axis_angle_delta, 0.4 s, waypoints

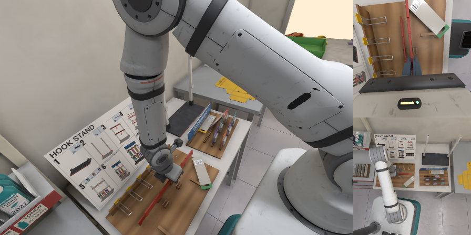R 437 110 819, 3 -21 -98, -99 -14 0, 5. Base. Camera 155 319 1415, 56 -53 -64, -73 -68 -8

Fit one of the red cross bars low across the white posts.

position: 6.7 -12.1 5.1; rotation: -0.57 0.82 -0.02 0.3; gripper: 0.0
base: 0.0 0.0 0.0
